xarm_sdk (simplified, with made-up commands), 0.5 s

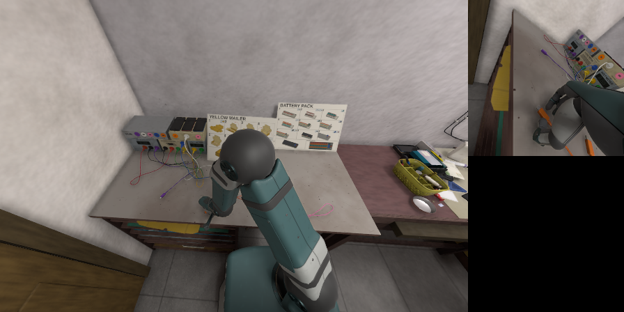R 339 320 -2, 0 0 -100, 68 73 0, 12, tips 18 28 106, 17 66 108, 7 44 72. Base. Camera 19 176 757, 68 3 -74, 4 -100 0
arm.set_servo_cartesian([339.3, 319.7, -1.9, 179.8, 0.2, 137.1])
arm.set_gripper_position(106)
arm.move_thumb(17.5, 28.0, 106.3)
arm.move_index(17.3, 66.1, 108.1)
arm.move_middle(6.5, 43.9, 72.3)
base.move(0.0, 0.0, 0.0)

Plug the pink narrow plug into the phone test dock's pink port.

arm.set_servo_cartesian([347.6, 312.0, 32.8, 179.8, 0.2, 135.6])
arm.set_gripper_position(102)
arm.move_thumb(16.9, 27.4, 106.3)
arm.move_index(17.1, 65.9, 108.1)
arm.move_middle(6.5, 43.3, 73.9)
